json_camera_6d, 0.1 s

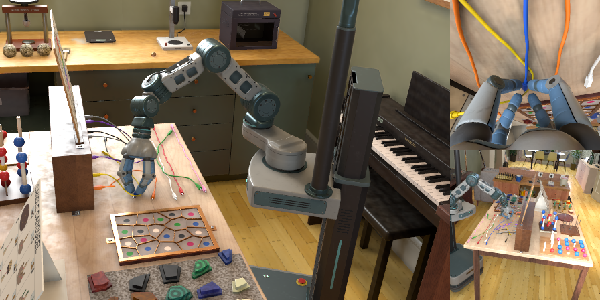R -284 121 1701, -11 99 -3, 66 5 -75, 23, tips 0 -21 158, 21 0 157, 0 21 157, -21 0 158. Base. Camera 925, 7 -89 -45
{"arm": {"position": [-0.284, 0.121, 1.701], "rotation": [0.743, 0.103, 0.662, 0.661, 0.048, -0.749], "gripper": 0.023, "thumb": [0.000, -0.021, 0.158], "index": [0.021, 0.000, 0.157], "middle": [0.000, 0.021, 0.157], "ring": [-0.021, 0.000, 0.158]}, "base": [0.000, 0.000, 0.000]}

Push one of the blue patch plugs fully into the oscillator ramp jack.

{"arm": {"position": [-0.284, 0.121, 1.701], "rotation": [0.743, 0.104, 0.662, 0.661, 0.048, -0.749], "gripper": 0.012, "thumb": [0.000, -0.015, 0.158], "index": [0.016, 0.000, 0.157], "middle": [0.000, 0.016, 0.157], "ring": [-0.016, 0.000, 0.158]}, "base": [0.000, 0.000, 0.000]}
